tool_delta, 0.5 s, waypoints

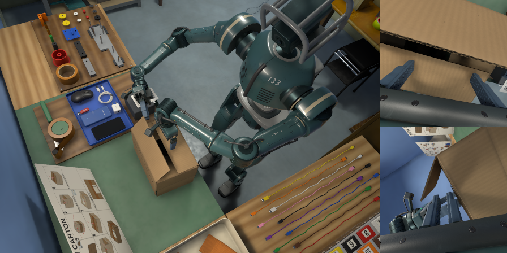R -75 1049 625, 25 11 -96, 25 95 17, 14. L 10 1061 543, 0 100 0, -51 0 86, 110. Base. Camera 1268, 9 87 49, 99 -11 0

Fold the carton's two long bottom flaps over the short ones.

R478427492500500500536 L483498441500499500460 B500500500
